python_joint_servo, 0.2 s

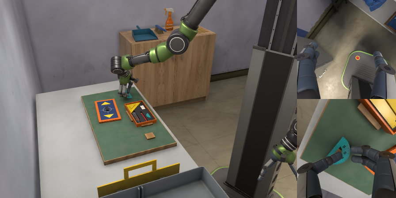R joints 59 23 48 -43 -82 -70, 258 -673 807, -5 -2 -100, 92 38 -5, 17, tips 0 -17 129, 12 16 131, -12 17 130. L joints 0 -40 89 53 -30 49, 209 213 734, 40 27 -88, 24 -95 -19, 126, tips 0 75 145, 12 -74 147, -12 -74 147. Torso joints 765. Camera 1112 374 1555, -61 -62 -50, -71 70 0
right.servo_j([1.026, 0.399, 0.834, -0.751, -1.429, -1.226])
right.gripper.move(0.017)
right.move_thumb(0.000, -0.017, 0.129)
right.move_index(0.012, 0.016, 0.131)
right.move_middle(-0.012, 0.017, 0.130)
left.servo_j([0.002, -0.696, 1.556, 0.932, -0.531, 0.856])
left.gripper.move(0.126)
left.move_thumb(0.000, 0.075, 0.145)
left.move_index(0.012, -0.074, 0.147)
left.move_middle(-0.012, -0.074, 0.147)
torso.move(0.765)

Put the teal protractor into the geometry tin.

right.servo_j([1.027, 0.404, 0.823, -0.750, -1.424, -1.225])
right.gripper.move(0.016)
right.move_index(0.012, 0.016, 0.130)
right.move_middle(-0.012, 0.016, 0.130)
left.servo_j([0.000, -0.696, 1.556, 0.931, -0.530, 0.858])
